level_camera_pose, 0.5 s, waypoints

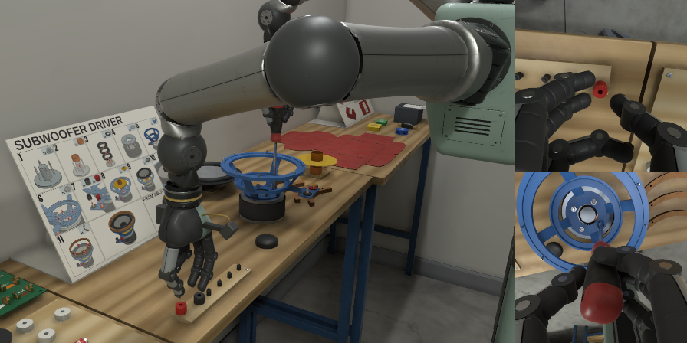R 54 268 1212, 6 100 -3, 62 -1 79, 26, tips 0 -22 145, 23 2 141, 0 21 145, -23 4 144. L -108 458 749, 1 100 -1, -48 0 -88, 18, tips 0 18 145, 23 -15 147, 0 -17 146, -23 20 108. Base. Camera 1380, 1 32 95, 100 -3 0
R513567553506600497562499579026t500500500i500500500m500500500r500500500 L473615437501600499452500412018t500500500i500500500m500500500r500500500 B500500500

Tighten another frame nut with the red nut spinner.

R513568554501600493598498479011t500509497i500501500m500490497r500497499
